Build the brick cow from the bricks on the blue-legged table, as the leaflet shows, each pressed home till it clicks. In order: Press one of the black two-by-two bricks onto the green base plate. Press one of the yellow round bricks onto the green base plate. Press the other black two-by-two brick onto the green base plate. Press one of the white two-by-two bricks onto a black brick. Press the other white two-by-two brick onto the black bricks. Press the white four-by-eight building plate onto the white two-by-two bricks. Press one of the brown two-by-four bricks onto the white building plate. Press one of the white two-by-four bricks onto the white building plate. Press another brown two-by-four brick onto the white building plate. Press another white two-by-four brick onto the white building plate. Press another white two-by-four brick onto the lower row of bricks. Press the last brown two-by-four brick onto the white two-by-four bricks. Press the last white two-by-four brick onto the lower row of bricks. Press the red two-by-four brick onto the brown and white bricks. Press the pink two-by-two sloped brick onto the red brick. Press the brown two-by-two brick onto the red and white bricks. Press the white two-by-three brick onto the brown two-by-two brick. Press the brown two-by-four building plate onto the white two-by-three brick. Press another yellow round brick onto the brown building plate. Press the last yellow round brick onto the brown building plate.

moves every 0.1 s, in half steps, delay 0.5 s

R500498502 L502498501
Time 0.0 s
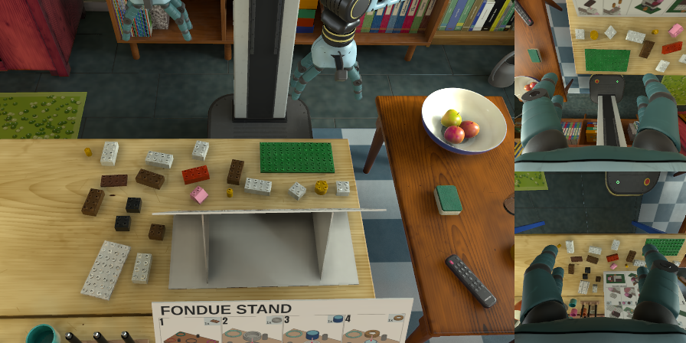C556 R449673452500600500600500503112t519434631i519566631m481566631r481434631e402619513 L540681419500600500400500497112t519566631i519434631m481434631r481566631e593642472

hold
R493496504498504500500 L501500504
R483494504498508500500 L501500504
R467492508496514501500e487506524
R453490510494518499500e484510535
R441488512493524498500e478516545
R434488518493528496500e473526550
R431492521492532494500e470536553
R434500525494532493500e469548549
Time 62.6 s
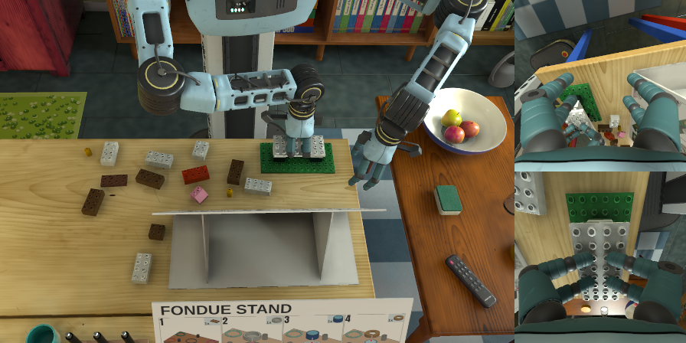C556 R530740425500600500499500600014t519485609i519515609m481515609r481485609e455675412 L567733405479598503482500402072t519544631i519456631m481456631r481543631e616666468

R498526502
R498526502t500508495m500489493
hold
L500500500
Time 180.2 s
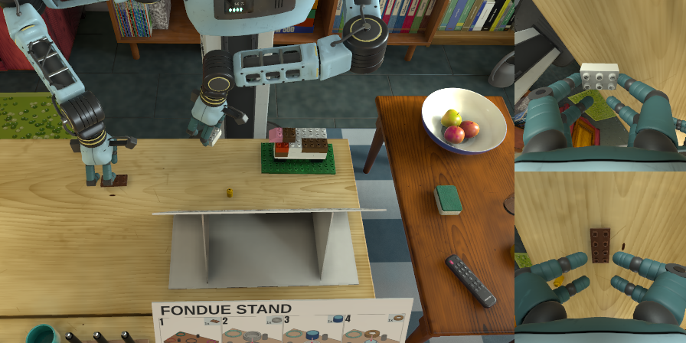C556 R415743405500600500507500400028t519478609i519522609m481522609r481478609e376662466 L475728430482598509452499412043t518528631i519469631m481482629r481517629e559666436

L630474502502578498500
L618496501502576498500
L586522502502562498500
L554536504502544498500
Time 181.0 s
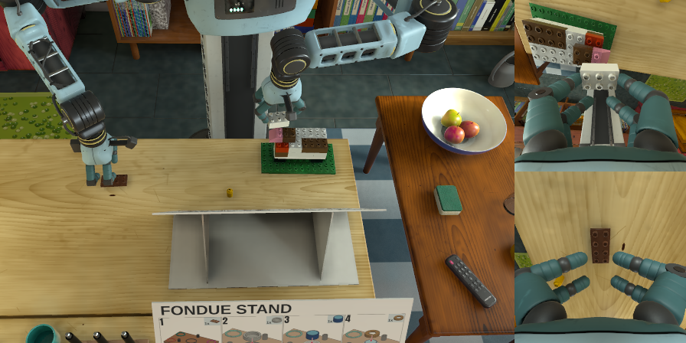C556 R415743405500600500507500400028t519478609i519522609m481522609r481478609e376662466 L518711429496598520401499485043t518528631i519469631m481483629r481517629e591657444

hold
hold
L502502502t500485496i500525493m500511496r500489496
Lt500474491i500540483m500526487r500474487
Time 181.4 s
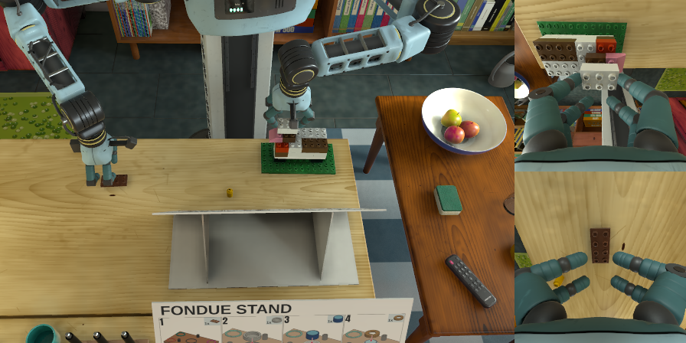C556 R415743405500600500507500400028t519478609i519522609m481522609r481478609e376662466 L523717429500598521400500499043t518528631i519469631m481483629r481517629e594659446

Lt500467486i500549474m500533479r500467479
Lm500524484r500476484
Lt500466485i500550472m500523485r500477485
L500500504i500551471
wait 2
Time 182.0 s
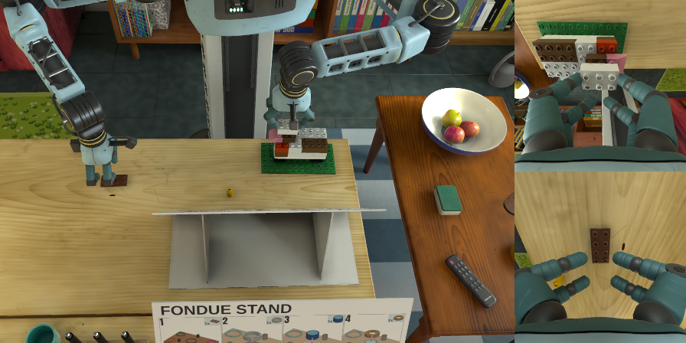C556 R415743405500600500507500400028t519478609i519522609m481522609r481478609e376662466 L523717430500598521400500499041t518528630i519470631m481492625r481508626e594660446

L502500502
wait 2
L498502500
L496504500
L498506500
L500506502
L500506502
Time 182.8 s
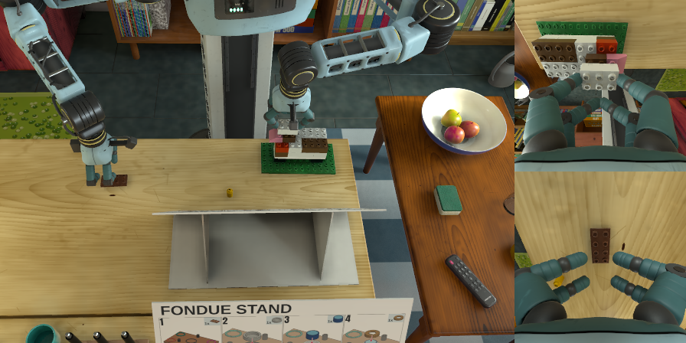C556 R415743405500600500507500400028t519478609i519522609m481522609r481478609e376662466 L523717430500598521400500499040t518527630i519470631m481495625r481505625e594660446

L502508504
L502512504
L502514504
L504518504
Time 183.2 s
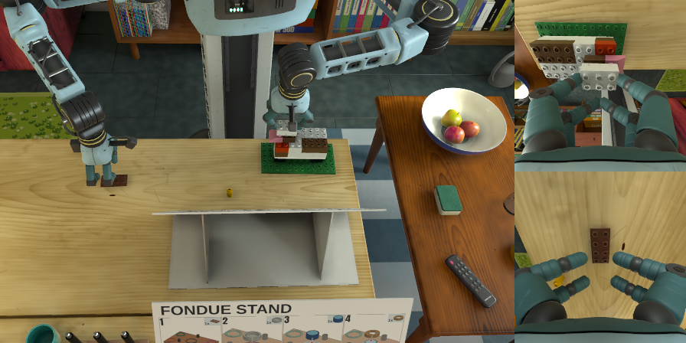C556 R415743405500600500507500400028t519478609i519522609m481522609r481478609e376662466 L522718429500598521400500499040t518527630i519470631m481495625r481505625e594660446

L504522506500500500500
L506522506
L506520506
hold
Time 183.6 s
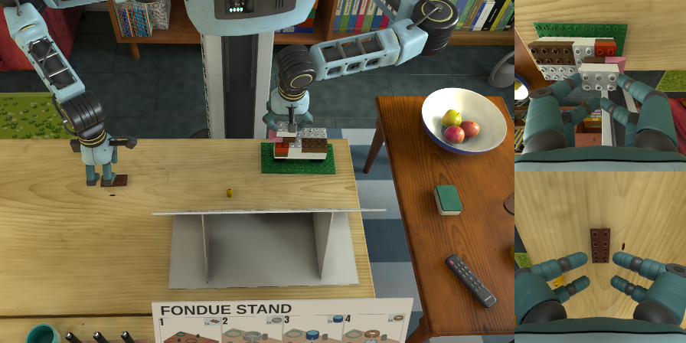C556 R415743405500600500507500400028t519478609i519522609m481522609r481478609e376662466 L522719429500598521400500499040t518527630i519470631m481495625r481505625e594661446

hold
hold
R502514500 L504510504t500471489i500544479m500517489r500483489
R502528500 L502502502t500480494i500531489m500510494r500490494
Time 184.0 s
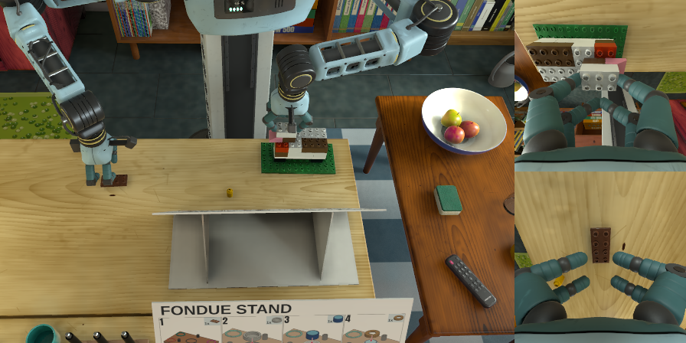C556 R415743405500600500507500400028t519478609i519522609m481522609r481478609e376662466 L522720429500598519400500499040t518527630i519471631m481495625r481505625e594661446

R502540500 L502500502t500493499i500511498m500504498r500496498
R502542502 Lt500501500i500499500m500499500r500501500
R502536502 Lt500503500i500497500m500497500r500503500
R502528504 Lt500504500i500495500m500496500r500504500
R502518502 Lt500510500i500490500m500479504r500522504
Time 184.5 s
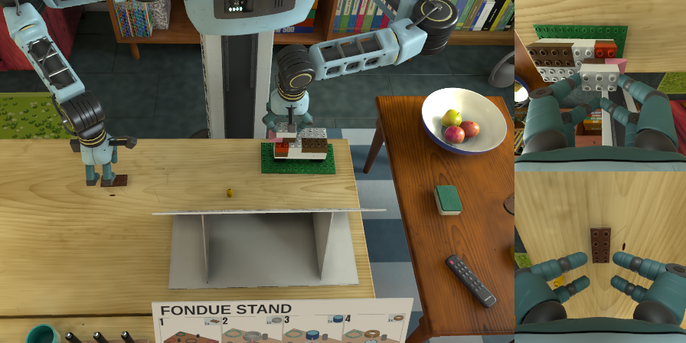C556 R415743405500600500507500400028t519478609i519522609m481522609r481478609e376662466 L522720429500598519400500499040t518527630i519471631m481495625r481505625e594661446

Rt500506500i500494500m500494500r500506500 Lt500510500m500476505r500524505
R500504502t500502499i500498499m500498499r500502499 Lt500504501i500497500m500478505r500522505
Rt500503499i500496498m500496498r500505498 Lt500499500i500502500m500486502r500514502
Rt500505500i500495500m500495500r500505500 Lt501497500m500492501
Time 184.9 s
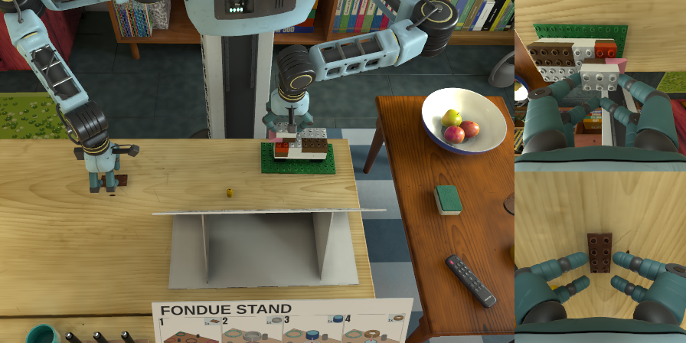C556 R415751405500600500507500400028t519478609i519522609m481522609r481478609e376662462 L522720429500598520400500499045t518530630i519468631m481493625r481507625e594661446

Rt500504501 Lt501498500
Rt500504501i500496501m500496501r500504501
Rt500501500i500500501m500500501r500500501
Rt500502498i500498498m500498498r500502498
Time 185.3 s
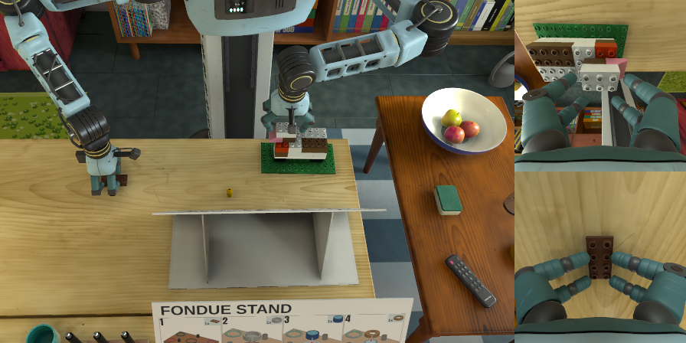C556 R415753405500600500507500400021t519481609i519519609m481519609r481481609e377661461 L522721429500598521400500499063t518539630i519460631m481472630r481528630e594661446

Rt500503497i500495496m500495496r500505496 Lr500501500
hold
R502498502t500504497i500494496m500493496r500506496
R502490504 L502490502
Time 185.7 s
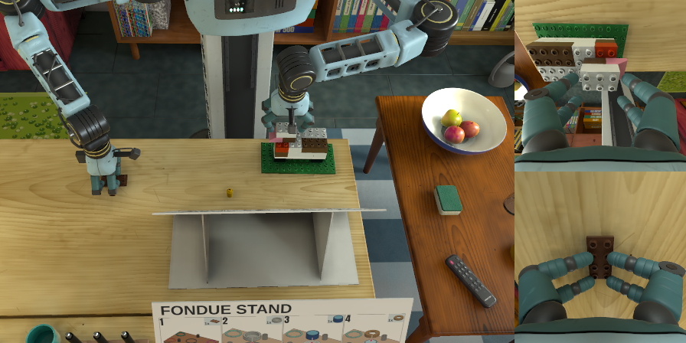C556 R415753405500600500507500400015t519485609i519516609m481515609r481485609e377661461 L522721429500598521400500499057t519536631i519463631m481465631r481535630e594661446

R506476504 L504478504500498500500
R526448507500496500500 L516454509500492500500
R552424510500490500500 L537434518500482500500
R587414516500476500500 L571436531500468500500
R615416521500462500500 L600454544500456500500
R635426524500448500500 L620476551500448500500
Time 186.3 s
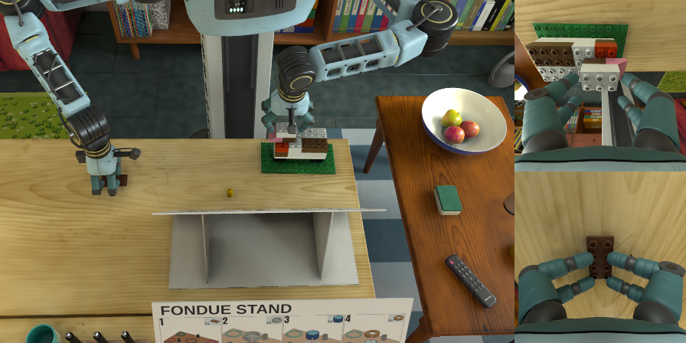C556 R415753405500600500507500400014t519485609i519516609m481515609r481485609e377661461 L522720429500598521400500499057t519536631i519463631m481464631r481535630e594661446

R645436524502440500500 L628494555500446500500e606496630
R647446526502436500500e551478386 L631506557502446500500e596498644
R649452528502434500500e567478377 L627514557502446500500t500494500i500506500m500506500r500494500
R651454530500434498500e587474376 L618520553502446500500t500488500i500512500m500512500r500488500
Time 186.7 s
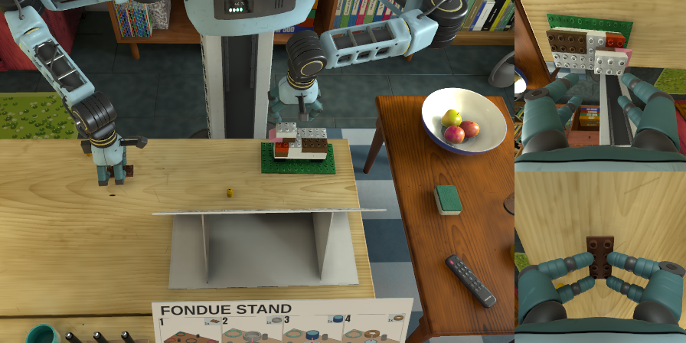C556 R422742406500600499513499401014t519485608i519516609m481515609r481485609e376661462 L528711432498598520400500490057t519536631i519463631m481464631r481535630e600657450

R653454527500434498500e603470377 L606524548502448500500t500488500i500512500
R653454527500434498500e621468385 L582532539502454498500t500490500i500511500m500510500r500490500
R653456527502434498500e632470398 L557534528502464498500t500497499i500505499m500505499r500495499
R651458528502434498500 L531526517502478498500t500497500i500504500m500504500r500497500
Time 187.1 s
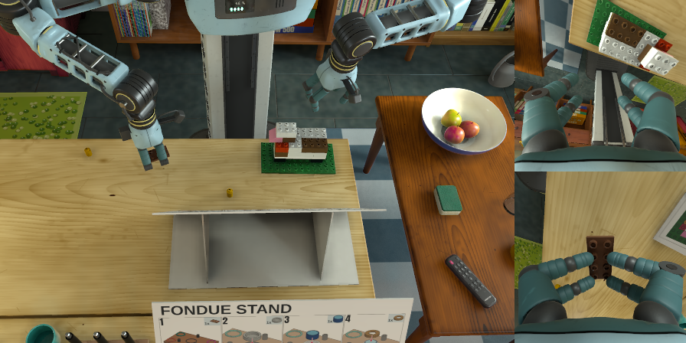C556 R446731410499600500544500410014t519485608i519516609m481515609r481485609e382657447 L549709440491598518408499460057t519536631i519463631m481464631r481535630e618656471

R651458528500436498500 L514518507i500504500m500503500r500498500
R653460527500436498500 L504508504t500495499i500508498m500508498r500493499
R651466528500436498500 Lt500499500i500502500m500501500r500499500
R645480528502440498500e647490476 Lt500496499i500506498m500506499r500494499
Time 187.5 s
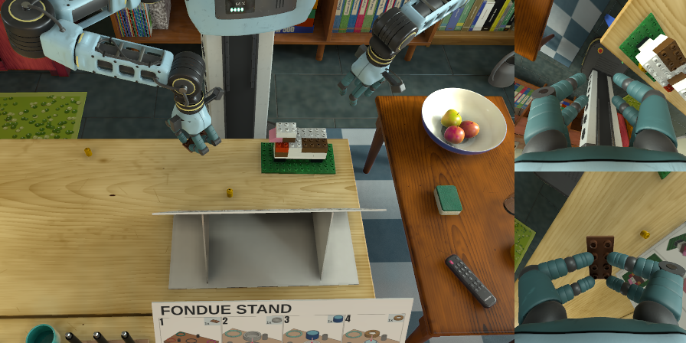C556 R471723414499600499575500434014t519485608i519516609m481515609r481485609e398653426 L567713448486598515425499434033t519524631i519475631m481475631r481525631e626657496

R631494524500448496500 Lt500502501i500497501m500497501r500502501
R601512520500464496500 Lm500497501
R569526513
R536526508
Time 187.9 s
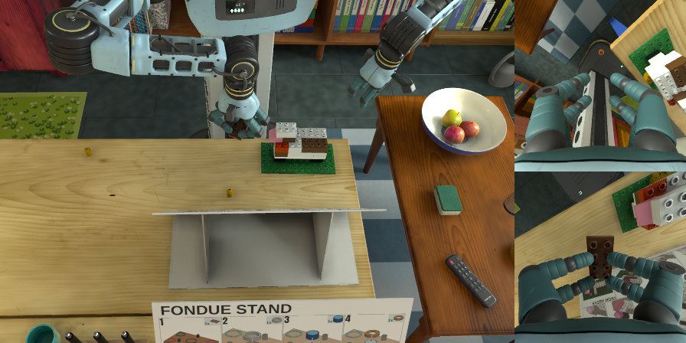C556 R497716418499600499594501466014t519485608i519516609m481515609r481485609e423648413 L571716449485598515431500427024t519521630i519480631m481480630r481521630e627659501

R516520503500498498500
hold
hold
hold
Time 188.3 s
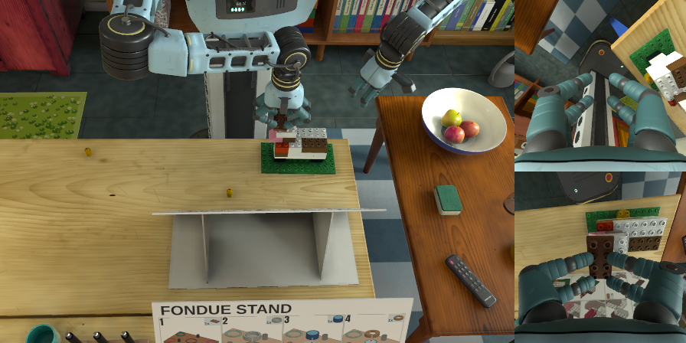C556 R520714422499600500600501497014t519485608i519516609m481515609r481485609e446648410 L572717450485598515431500427023t519520631i519481630m481481630r481519630e627658501

hold
hold
R496500502
R494500500 L494500500
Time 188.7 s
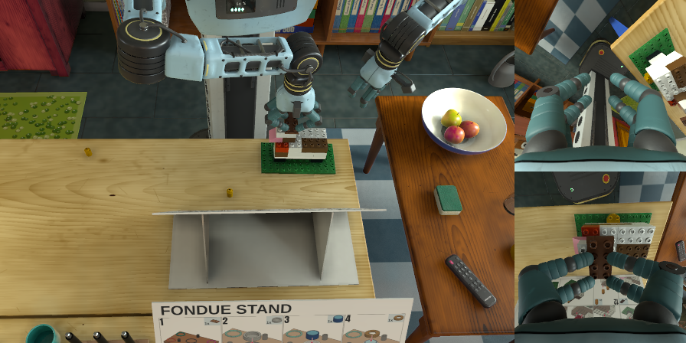C556 R525718423499600500600501500014t519485608i519516609m481515609r481485609e451650410 L571717450485598515431500427026t519521631i519479631m481479631r481520631e627658501

hold
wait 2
L498498502
hold
hold
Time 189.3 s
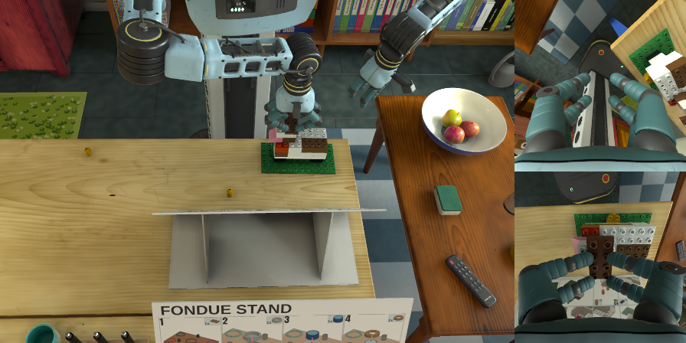C556 R525718423500600500600500500014t519485608i519516609m481515609r481485609e451650410 L571717449485598514431500427026t519521631i519479631m481479631r481521631e627658501

R498500502t500506497i500490494m500490493r500510494
R498502502t500507496i500489493m500488492r500511493
hold
R496502502
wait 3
R498500502500498500500
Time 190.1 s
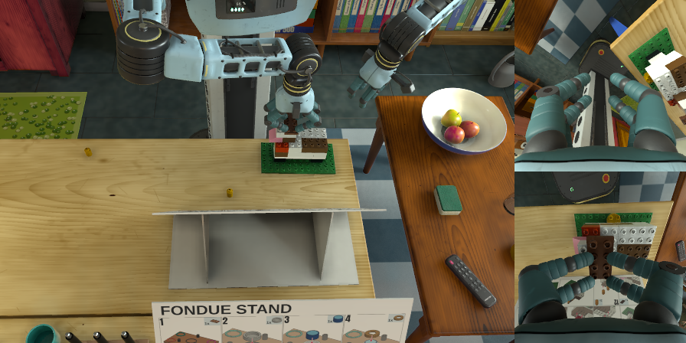C556 R525718423500600500600500500014t519485609i519515609m481515609r481485609e451650410 L571717449485598515431500427026t519521631i519479631m481479631r481521631e627658501

hold
R498504502
R498506502
R498506500
R498508500
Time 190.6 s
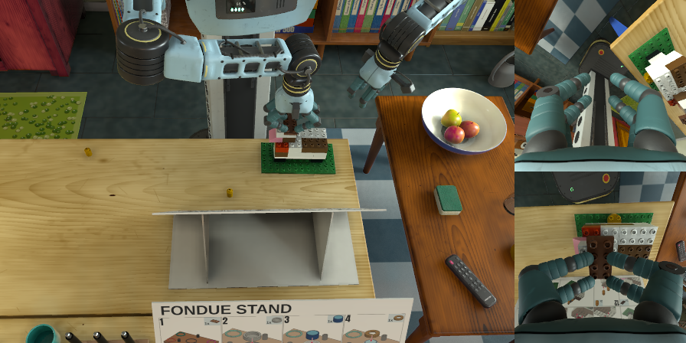C556 R524718423500600500600500500014t519485609i519515609m481515609r481485609e450650410 L571717449485598515431500427026t519521631i519479631m481479631r481521631e627658501

R498510502
R498512502
R496514502
R498518502
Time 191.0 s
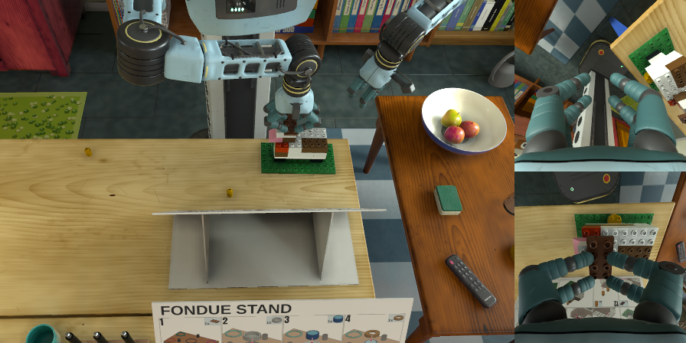C556 R525719423500600500600500501014t519485609i519515609m481515609r481485609e451651410 L571717449485598515431500427026t519521631i519479631m481479631r481521631e627658501

R498518502
R496516502
hold
hold
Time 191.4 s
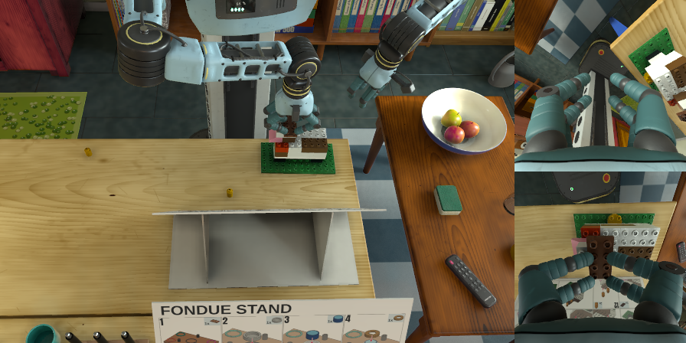C556 R525720423500600500600500501014t519485609i519515609m481515609r481485609e451651410 L571717449485598514431500427026t519521631i519479631m481479631r481521631e627658501

R498508502
R498502502t500506497i500491495m500491495r500509495
Rt500502499i500497498m500497498r500503498
R498500502t500499500i500501500m500501500r500499500
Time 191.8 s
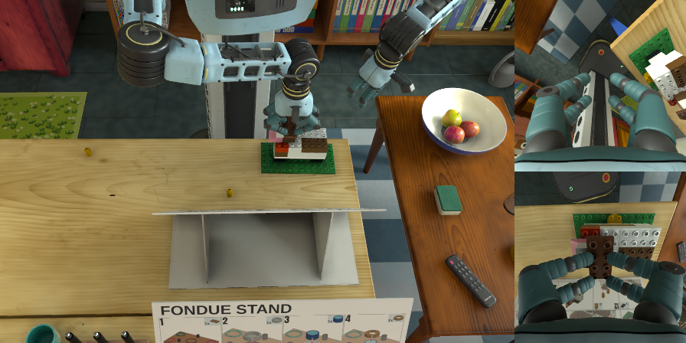C556 R525721423500600500600500501014t519485608i519515608m481515609r481485609e451652410 L571717450485598514431500427026t519521631i519479631m481479631r481521631e627658501

Rt500497500i500504500m500504500r500497500
Rt500496500r500496500
hold
R496500502m500502500
Rt500499500
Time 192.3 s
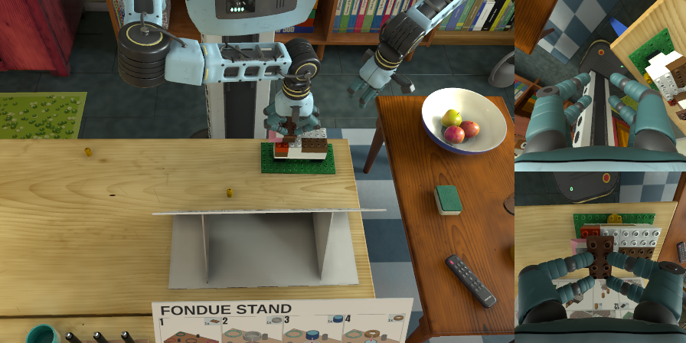C556 R525721423500600500600500501014t519485609i519515608m481515609r481485609e451652410 L571717449485598515431500427026t519521631i519479631m481479631r481521631e627658501

Rr500499500
R498494502
R498486502
R498470500i500501500
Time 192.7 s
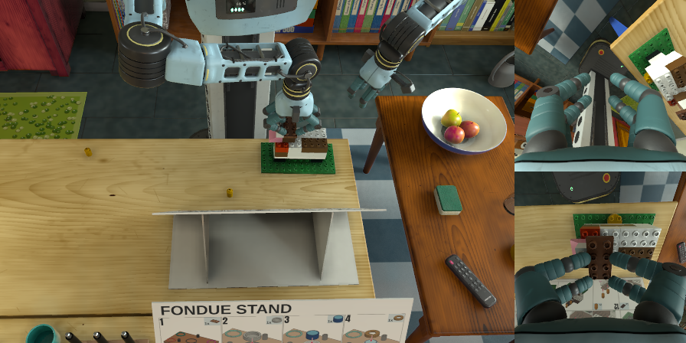C556 R525721423500600500600500501021t519481609i519519608m481519609r481482609e451652410 L571717449485598515431500427026t519521631i519479631m481479631r481521631e627658501

R498458500
R498454500
R498458502
R498470502
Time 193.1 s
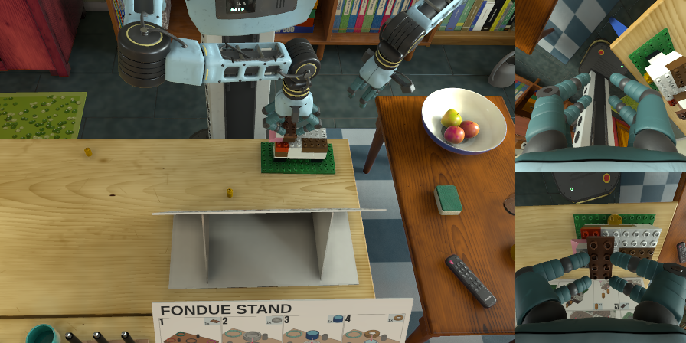C556 R525721423500600500600500501023t519480609i519519608m481520609r481480609e451652410 L571717449485598515431500427026t519521631i519479631m481479631r481521631e627658501

hold
R498492500
hold
hold
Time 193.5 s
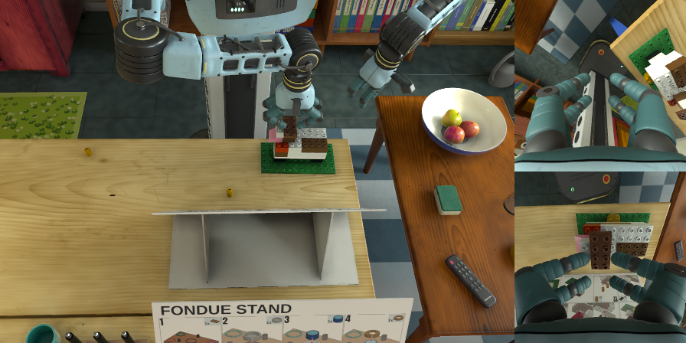C556 R525714423500600500600500501023t519480609i519520608m481520609r481480609e450649410 L571717449485598515431500427026t519521631i519479631m481479631r481521631e627658501

hold
Rt500499501i500500501m500501501r500500501
Rt500494508i500505508m500506508r500495508
Rt500481518i500519518m500520518r500481518
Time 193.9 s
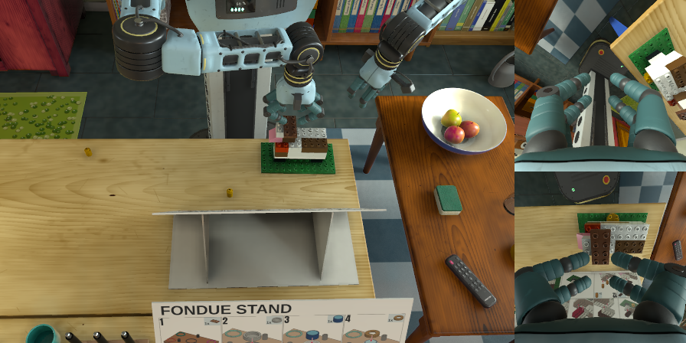C556 R525711423500600500600500501024t519480609i519520608m481520609r481480609e450648410 L571717449485598515431500427026t519521631i519479631m481479631r481521631e627658501

Rt500467521i500535522m500536521r500464521
Rt500462514i500536516m500536516r500463516
Rt500474505i500530506m500530506r500469506
Rt500486500
hold
Rt500497500
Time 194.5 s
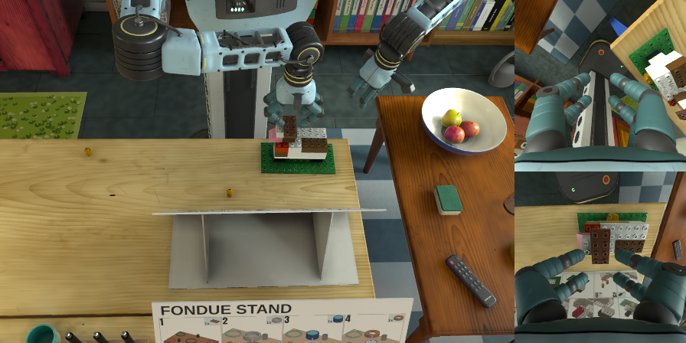C556 R525711423500600500600500501045t519469622i519530620m481530621r481470621e450648410 L571717449485598515431500427026t519521631i519479631m481479631r481521631e627658501

R496498502t500505500i500493500m500493500r500506500
R490496500t500512500i500487500m500487500r500512500e492492500 L496488500
R476492499t500512500r500512500 L488476497
R444492494498496498500t500511500i500488500m500489500r500511500 L461460480
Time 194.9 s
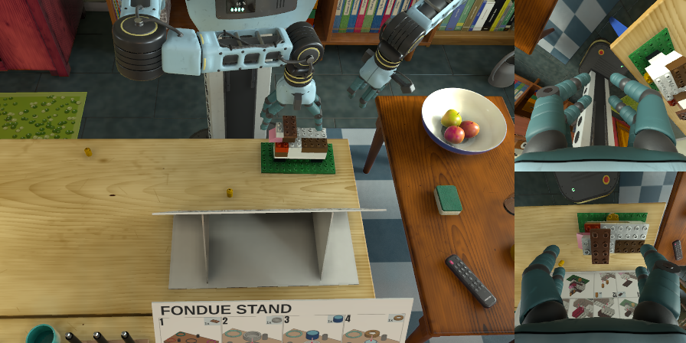C556 R525711423500600500600500501112t519436631i519564631m481565631r481435631e450648410 L571717449485598515431500427026t519521631i519479631m481479631r481521631e627658501

R409494490498490500500t500511500i500488500m500488500r500511500 L428450463
R379500483496482500500t500511500i500488500m500488500r500511500 L395456440
R361506478494478500500t500511500i500488500m500488500r500511500e365498522 L371472427
R353516476494474500500t500511500i500488500m500489500r500511500 L359490422
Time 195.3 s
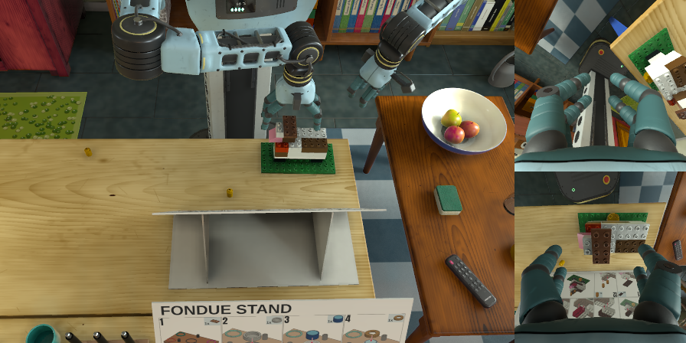C556 R524711423500600500600500501098t519443631i519557631m481558631r481441631e449648410 L571716449485598514431500427026t519521631i519479631m481479631r481521631e627658501

R353522476494472500500t500511500i500488500m500488500r500511500 L354500420e409494344
R353530474494470500500t500512500i500488500m500488500r500511500 L352508420e394496356
R355534472492470500500t500512500i500488500m500488500r500512500 L352512420e387500375
R357540472492470500500t500511500i500489500m500488500r500512500 L354516418e373504389
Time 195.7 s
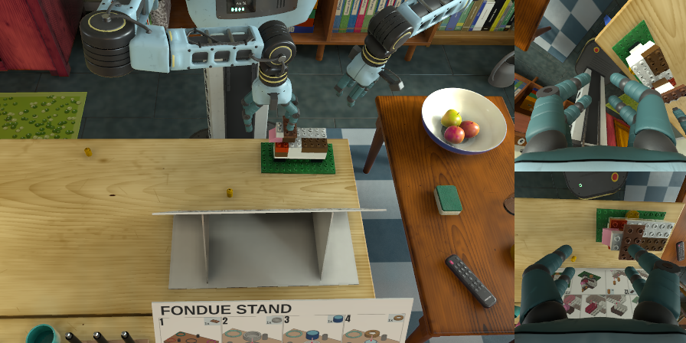C556 R509710421501600498600500507072t519456631i519544631m481545631r481454631e436647410 L559709442485598515431501427026t519521631i519479631m481479631r481521631e625657488

R357542474492472500500t500506500i500495500m500494500r500511500 L356518418
R355544482492472500500t500504500i500495500m500494500r500506500 L358528420
R355544490494470500500t500502499i500498499m500498499r500502499 L361540422
R354542502492470500500t500506498i500491498m500491498r500507498 L371562427
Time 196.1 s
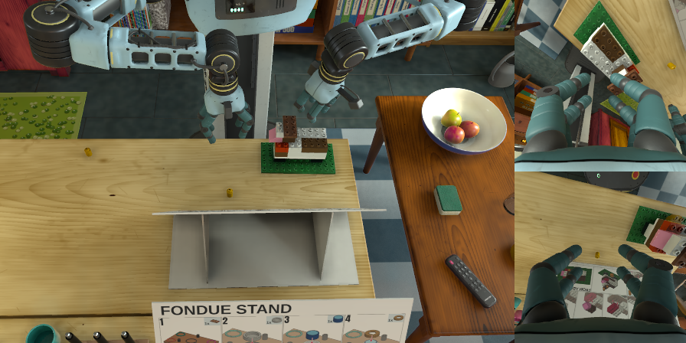C556 R484714416503600494597499524045t519469631i519531631m481532631r481466631e410649418 L534709428486598516431502427026t519521631i519479631m481479631r481521631e611656460

R354540512492470498500t500501500i500499500m500499500r500502500 L383580433
R355536522492472498500e460526682 L410600448
R355536532494472498500e482520677 L436608461
R360536540494472498500e501514666 L465600477
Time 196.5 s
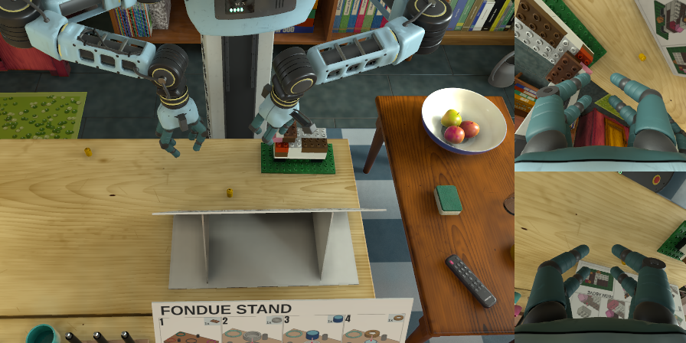C556 R460722411506599490592499540028t519478631i519523631m481523631r481477631e387655438 L509712414486598516431502428026t519521631i519479631m481479631r481521631e588657442

R362536546494472498500e514502652 L483582487
R372534545494474498500e523500621 L496554494
R384534541494476500500 L500532498
R407534534496484500500
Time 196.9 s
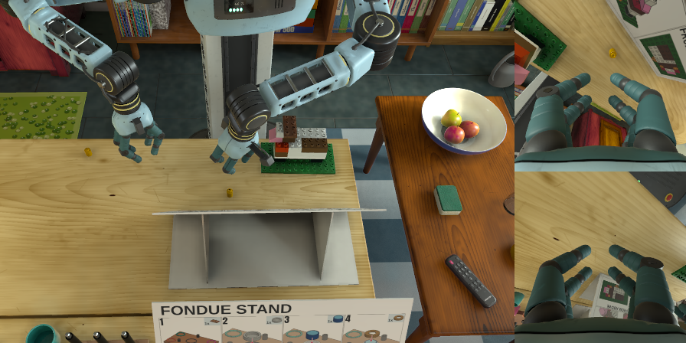C556 R435728412510599487583499556024t519480631i519520631m481520631r481479631e375660467 L490726403486598516431502428026t519521631i519479631m481479631r481521631e564663436

R433532525 L502508500
R461522516500496502500
R482512509
R494506504
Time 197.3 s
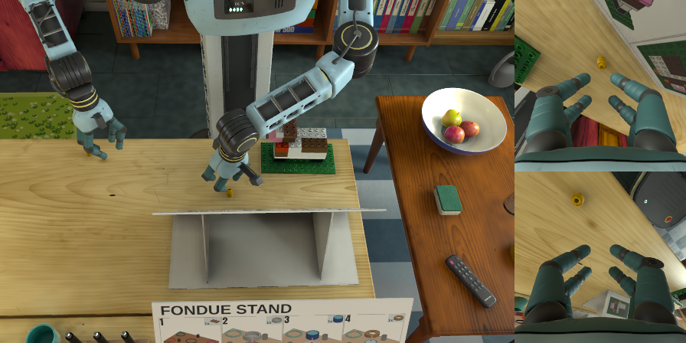C556 R412735419514598486573499568025t519479631i519521631m481521631r481479631e377662494 L486739400485598515431501427026t519521631i519479631m481479631r481521631e555670437

R500504502500500500500
hold
L502498502
hold
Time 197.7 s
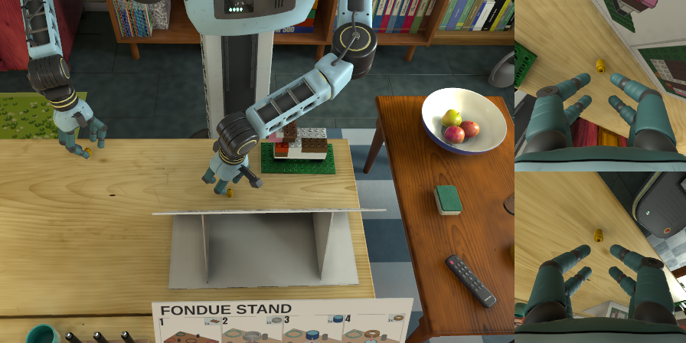C556 R401740423515598486569500572025t519479631i519521631m481521631r481479631e379661502 L486741400485598515431500427026t519521631i519479631m481479631r481521631e554671437

hold
hold
hold
R504498504 L504498504
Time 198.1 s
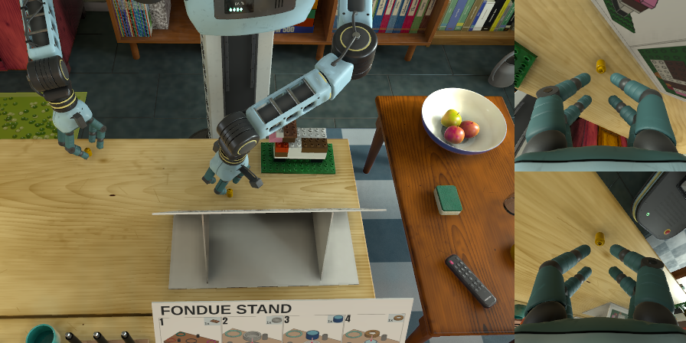C556 R400741423515598486569500573025t519479631i519521631m481521631r481479631e379661502 L486741400485598515431500427026t519521631i519479631m481479631r481521631e554671437

L506498504
hold
hold
R502498502
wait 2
L498514500
L498528498
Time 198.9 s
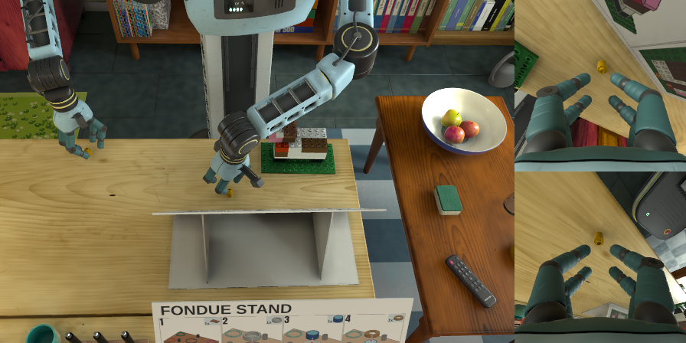C556 R401741423515598486569500573025t519479631i519521631m481521631r481479631e379660502 L487740400485598515431500427026t519521631i519479631m481479631r481521631e555671437

L498532498
L500528500
L500518502
Lt500495500i500504500m500504500r500496500
L500504504
Lt500495500i500505500m500504500r500496500
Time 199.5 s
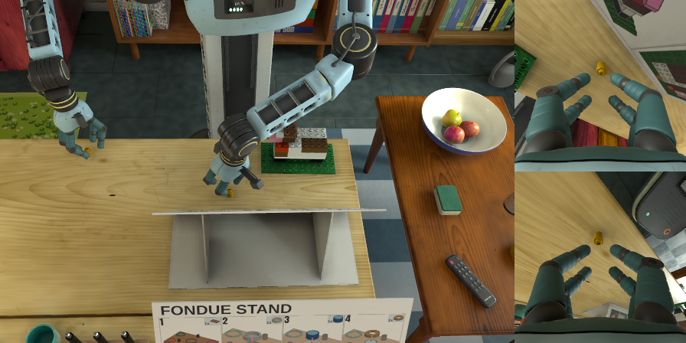C556 R401741423515598486569500573025t519479631i519521631m481521631r481479631e379660502 L486742400485598515431500427026t519521631i519479631m481479631r481521631e554672438

Lt500495500i500504500m500504500r500496500
Li500504500m500504500r500496500
Lt500497499i500504499m500505499r500495499
L502498502t500496498i500507498m500506498r500494498
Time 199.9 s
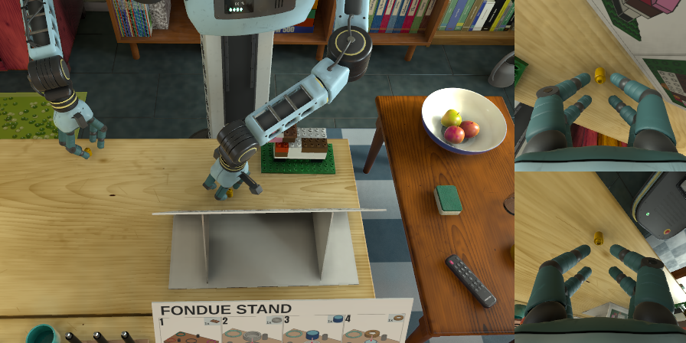C556 R401741423515598486569500573025t519479631i519521631m481521631r481479631e379660502 L486746400485598515431500427025t519520631i519480631m481480631r481520631e553674438

L502490502t500495498i500508497m500506498r500494498
L504476504i500507498
L513444513
L525414527
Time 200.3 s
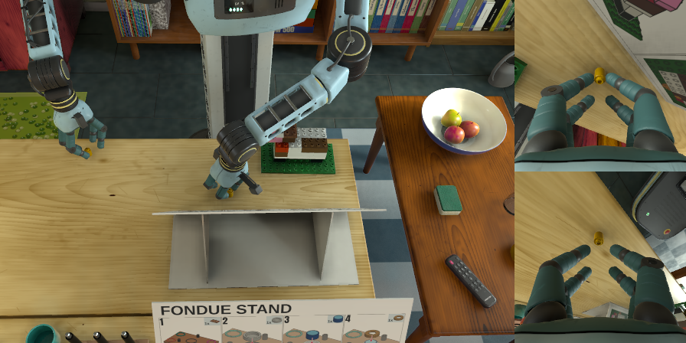C556 R401741423515598486569500573025t519479631i519521631m481521631r481479631e379660502 L486747400485598515431500427014t519514631i519484631m481485631r481515631e553674438

L544394546500502500500
L561388563
L575392579
L584398587502502500500
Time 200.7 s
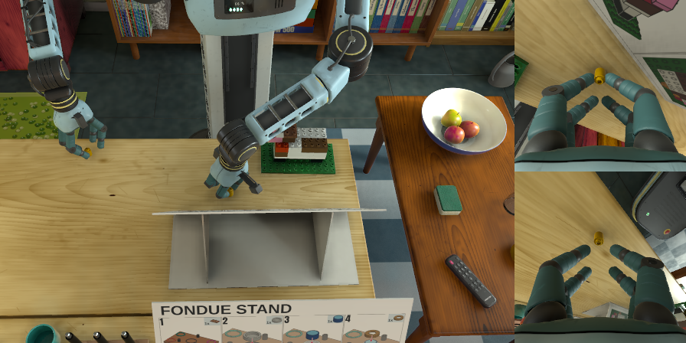C556 R401741423515598486569500573025t519479631i519521631m481521631r481479631e379660502 L486745400485598515431500427012t519513630i519485631m481490629r481509629e553674438

L588406592
L588416594502502500500
L588430592
L582448587
